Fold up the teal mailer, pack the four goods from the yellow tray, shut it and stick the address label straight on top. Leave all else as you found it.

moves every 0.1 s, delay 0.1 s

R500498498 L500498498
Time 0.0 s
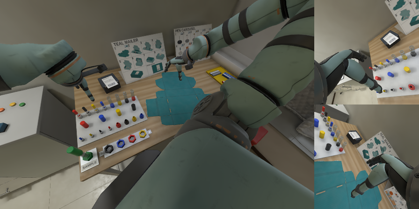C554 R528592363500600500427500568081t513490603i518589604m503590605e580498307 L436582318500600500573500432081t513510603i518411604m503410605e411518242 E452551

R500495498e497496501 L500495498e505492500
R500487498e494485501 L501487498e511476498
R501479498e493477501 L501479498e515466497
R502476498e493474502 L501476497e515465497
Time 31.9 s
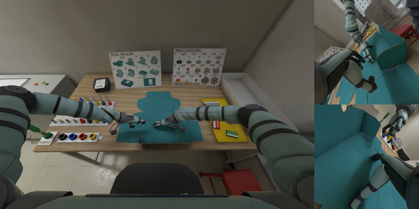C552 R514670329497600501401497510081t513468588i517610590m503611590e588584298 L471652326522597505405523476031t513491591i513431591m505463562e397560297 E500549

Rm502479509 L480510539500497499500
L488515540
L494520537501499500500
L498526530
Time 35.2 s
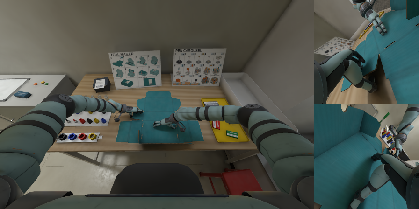C552 R514670329497600501401497510081t513469589i517610590m504611591e588584298 L467667354524597507407525473031t513490591i513431591m505463562e416576304 E500549

L519470500
Rm501481508 L525473500
L532481501
L536490501
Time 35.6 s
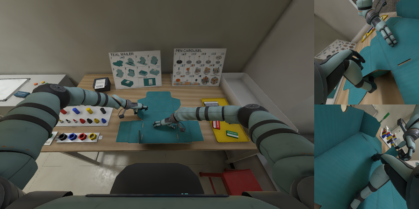C552 R514670329497600501401497510081t513469589i517610590m503610591e589584298 L477656354524597508407525473031t513491591i513431591m505463562e416566307 E500549

L537501501
L535510501t500499500
L530518500
Rm502481508 L523525500
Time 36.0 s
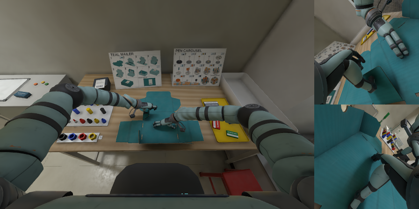C552 R514670329497600501401497510081t513469589i517610590m503611591e588584298 L493658354524597507407525473031t513490591i513431591m505463562e425568309 E500549

L515523500
Rt498510507 L507516500
L498500500
L490483500t500501500
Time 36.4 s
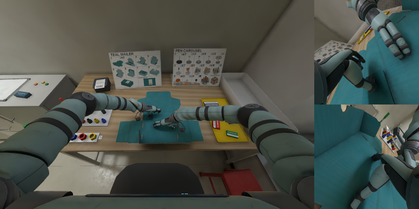C552 R514670329498600501401498510081t512469589i517610590m503611591e588584298 L498665354524597507407525473030t513490591i513431591m505463562e434577308 E500549

L481473501
L472474500
Rm501482508 L466482499e476478499
L462492500e479486497
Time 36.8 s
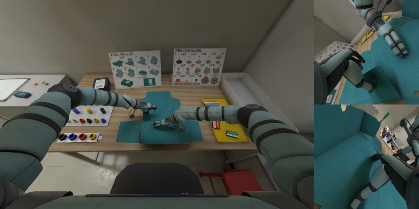C552 R514670329497600501401497510081t513469588i517610590m504611591e588584298 L490656354524597508407525473030t513490591i513431591m505463562e424568309 E500549

L462493495e475489494
Rt499510508 L465485486e467482490
L465484478
L462492473
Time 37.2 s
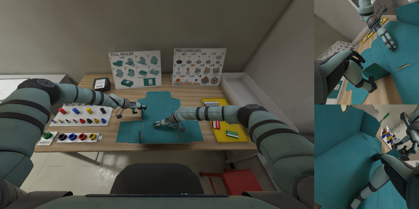C552 R514670329497600501401497510081t513469588i517610590m504610591e588584298 L474651351524597508407526473031t513490591i513431591m505463562e412561306 E500549

L460500471
L460507470
L460513470
L462518472
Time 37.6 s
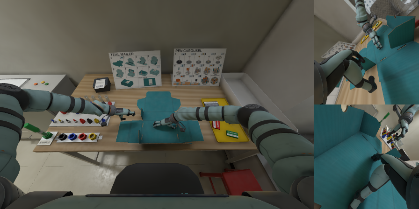C552 R514670329497600501401497510081t513469588i517610590m503610591e588584298 L454652337524597508407526473031t513490591i513431591m505463562e395558297 E500549

L467524475
L474530479
L483529487
L493522495
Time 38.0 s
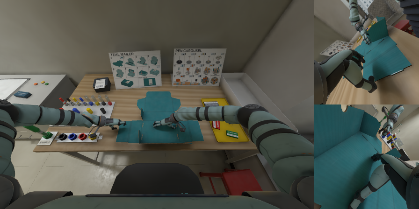C552 R514670330497600501401497510081t513469589i517610590m503610591e589584298 L441663326525597508407526473031t513490591i513431591m505463562e388564288 E500549

L500513500
Rm502483508 L504505501
L507501500
L513501501
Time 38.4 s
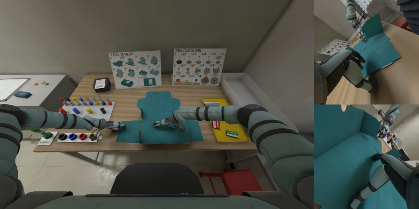C552 R514670330497600501401497510081t513469589i517610590m503610591e588585298 L440668326524597508407525473031t513490591i513431591m505463562e388569288 E500549

L513501501
hold
hold
hold
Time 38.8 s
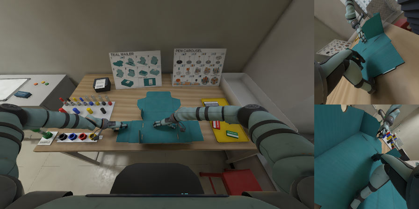C552 R514670330497600501401497510081t513469589i517610590m503610591e589585298 L443668326524597508407525473032t512492591i513431591m505463562e389570288 E500549

L505497501t502498500
L507492501
Rm502484508 L509487501
L511482500t502496498
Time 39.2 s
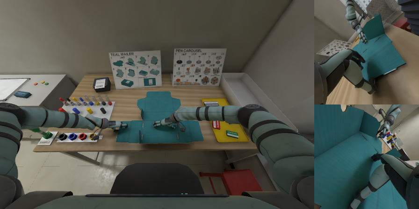C552 R514670329497600501401497510081t513468589i517610590m504610591e589584298 L444666326524597508407525473034t512493592i513431591m505463562e389569288 E500549

L516476500
L523472501t503494497
L530475501t503493497
Rm502485508 L530481501t503492497
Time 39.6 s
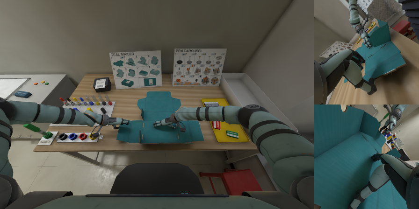C552 R515670330497600501401497510081t512469589i517610590m503610591e590585298 L449656326523597508407524473034t512494591i513431591m505463562e388561289 E500549

L509494501t503493498
Rt500510508 L482504500
L469501498
L471493496t500503501
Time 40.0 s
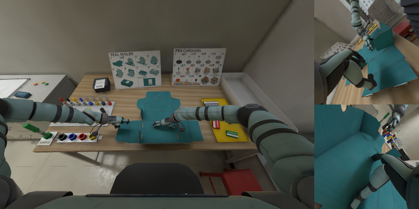C552 R514670329498600501401498510081t513469589i517610590m504611591e588584298 L447653325524597507407525473026t514486589i513431591m505463562e386558288 E500549

L487481494t499505501e493480493
R502510497 L506472493499501501500
R502501497499499498500 L528477498498503507500
R501490498499499499500 L544486502496505513500t499501500
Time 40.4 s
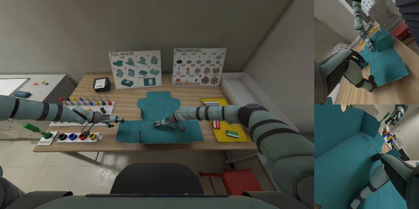C552 R514669329498600501401498510081t512469589i517610590m503610591e589584298 L445644323522597507406523474030t514490591i513431591m505464562e384549285 E500549

R500481499500500500500t501509506 L550491503496507516500
R500476500t501500500m500501499e503478507 L547491502496507516500
R500483498t501493495m499512494e501485505 L528493499498504510500
R500493497t500492493m498513493e500496501
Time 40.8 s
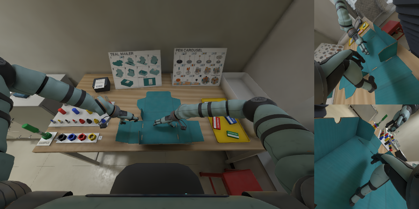C552 R514662328498600501401497510081t513477595i517610590m505599597e590577299 L463641323501600500402501482030t513490591i513431591m505464562e402538299 E500549

R498498497500500500500t500494495m499509495e500501500 L500499497500500500500
R498498498t500497497
hold
hold
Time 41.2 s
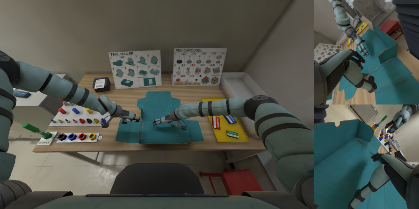C552 R514661328498600501401498510081t513470589i517610590m504610591e591576300 L464640323500600500402500482030t513490591i513431591m505464562e406536301 E500549

hold
L502499498
R501499498 L502499497
hold
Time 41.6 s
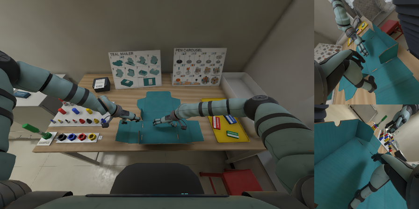C552 R514661328498600501401497510081t513469589i517610590m504610591e590576300 L464641322499600500402499482030t513490591i513431591m505464562e405536301 E500549

R500499499
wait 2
Li500499500
Lt501505505i500492503m499498506
Lt501516509i501478504m498487523
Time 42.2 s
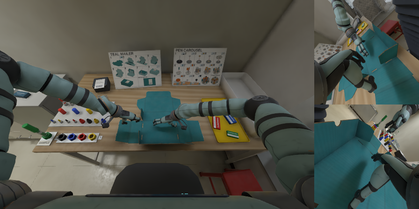C552 R514661328498600501401497510081t513469589i517610590m504610591e591576300 L464641322500600500402500482030t513490591i513431591m505464562e406536301 E500549

Lt501528507i503468501m498454534
Lt499533495i505471496m499435522
Lt499525490m500440503
Li502491496
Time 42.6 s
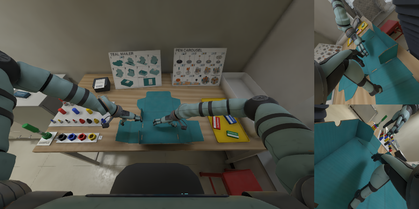C552 R514661328498600501401497510081t513469589i517610590m504610591e591576300 L464641322500600500402500482081t514517599i516399594m503424598e406536301 E500549

hold
Lt500502497
hold
Rt500502503i499497504m499491504
Rt501508508i497490509m499463506
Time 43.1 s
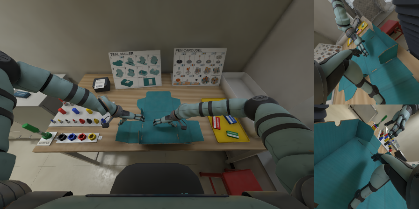C552 R514661328498600501401497510081t513469589i517610590m504610591e591576300 L464641322500600500402500482081t513531589i518390590m503390591e406536301 E500549

Rt500514511i496484511m501436488
Rt501517511i497482510m502441471
Rm498466469
Ri498495502
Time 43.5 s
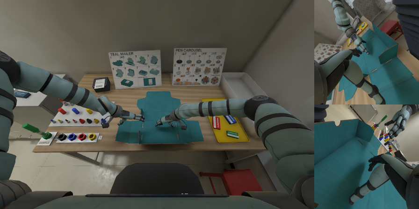C552 R514661328498600501401497510077t513482600i516594602m505549583e591576300 L464641322500600500402500482081t513531589i518390590m503390591e406536301 E500549

Rt499503501i499498501m501498494
Rm501499496
R506498502500500501500t499505502i499491501m501499497 L506500499
R521496511501503504500t499509501i499488497 L523502499
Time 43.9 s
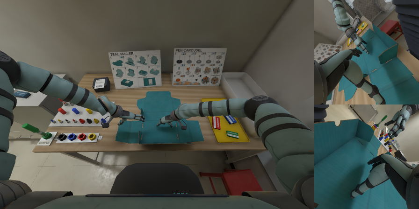C552 R514661328498600501401497510062t513489603i513589604m505538565e591576300 L464641322500600500402500482081t513531589i518390590m503390591e406536301 E500549

R535494520501505506500t500511497i500489493 L539503499
R542494523501505507500t500512491i500490487 L546503499
R543494524501505508500t500511487i500497494 L546504499
R541494524501506508500t500506492i500496494 L543505499
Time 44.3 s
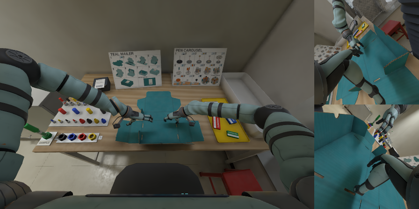C552 R527660336490599502402490515041t513502601i513573597m505537562e601581291 L479643322499600500402499482081t513531589i518390590m503390591e414540306 E500549

R539495522502506507500t500504494 L540507500
R536499521502505507500t500502501i500496499e504511489 L533513503
R530505518501505506500t500499499i500500499e496514493 L525521505
R521514513501503504500t500501499i500499500e487521495 L516530506
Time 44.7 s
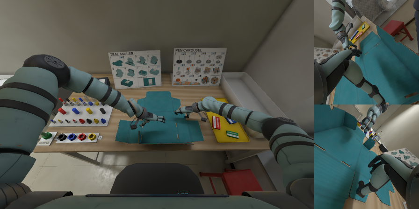C552 R544658346478597505405478523031t513509592i513569592m505537562e605587284 L496647323499600500402499482081t513531589i518390590m503390591e428547311 E500549

R512519508t500505498i500496499m500500498e482521498 L509536507
R504518503t500501499i500500499m500500499e483517499 L504538505
R499513499m500500501e487512499 L500535502
R496505498i500503500m500500501e493506500 L498524500
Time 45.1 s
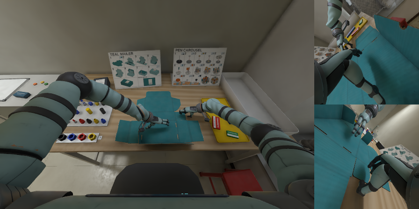C552 R551665350474596506407473525028t513511591i513567592m505537561e599596282 L502661326499600499402499482081t513531589i518390590m503390591e436561311 E500549

R494500498t499499500e496502501 L498514499
R489499498t500499500 L499511499
R487499499500501500500 L499511499m500501502
L499510499t501500500
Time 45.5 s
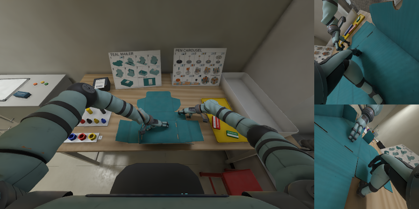C552 R549668351475597507407474525031t512510591i513569591m505537562e598597283 L502670327501600500402501482081t513531588i518390589m503387588e437569310 E500549

R496500501 Lt501500501m500503504
Rt502502499 Lm500504505
hold
R497499500t502503499 Lt500499502m500505506
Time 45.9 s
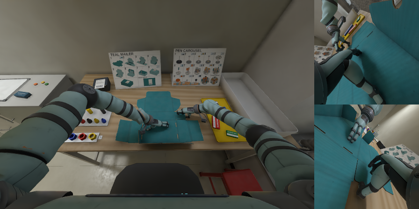C552 R547668352475597507407475526033t512508591i513569591m505537562e597597284 L502670328501600501402501482081t514532588i518390589m504387588e437569311 E500549

R498495500
R497490501t502503499 Lt499499501m500506506
R495485501t502503499 Li500500501m499506506
R492482500 Lt498499502m499507507
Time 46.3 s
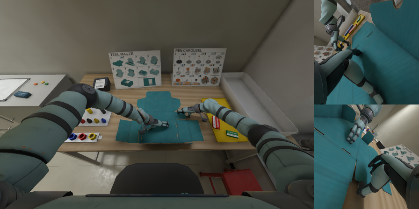C552 R547665351475597507407475526032t512508591i513569591m505537562e598596284 L502670328501600501402501482081t514532588i518390590m504387589e436569311 E500549

R488478500t502504499
R483476500 Lt498498502m499508506
R479479500 Lm499508506
R484485502t502503499
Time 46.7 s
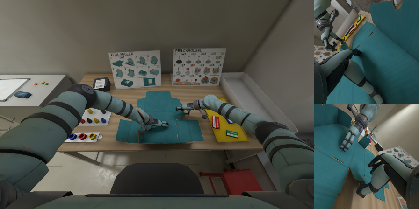C552 R543655352476597507407475526031t512510591i513569591m505537562e602592285 L502670328502600501402502482081t513532589i518390590m504387590e436570311 E500549

R507495505
R528509508 L498511499i500500499m499509506
R529527506t499498500e490512498 Lm499510506
R518537502e481516501
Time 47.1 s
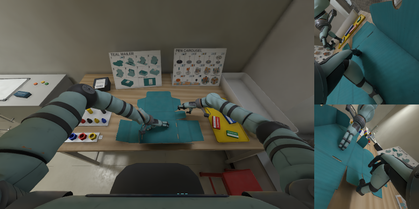C552 R549657354475597507407474526028t514512590i513569591m505537562e604591284 L503670328502600501402502482081t513532588i518390590m504387590e437570310 E500549

R502527500 Lm499511507
R489513500t499498500
R481503501 Lt498497503m499511507
R478495501 Lm499512507
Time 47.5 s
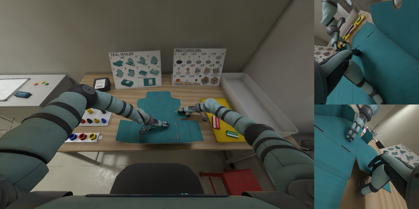C552 R548667353475597507407474526030t513510591i513569591m505537562e596597285 L503670328502600501402502482081t513532588i518390589m504387589e437570310 E500549

R480481501
R482470500 Lm498513507
R477471499 Lm498513508
R470478500 Li500501501
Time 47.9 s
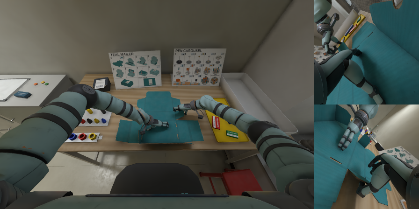C552 R539658353475597507407474526031t513509591i513569591m505537562e598594286 L503670328502600501402502482081t513532588i518390589m504387589e437570310 E500549

R465488500e491492512 Lm499514508
R463497501e485497513 Lt498497504
R465507501e479505510
R468516500 Lm499515509
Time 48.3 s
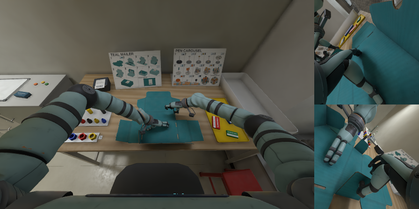C552 R524655353475597507407474526031t512509591i513569591m505537562e595590291 L503670328502600501402502482081t513532588i518390590m503388589e437570310 E500549

R475523500t501501500 Lt497496504
R482525499 Lm499516509
R490518500 Li501500500
R499506501
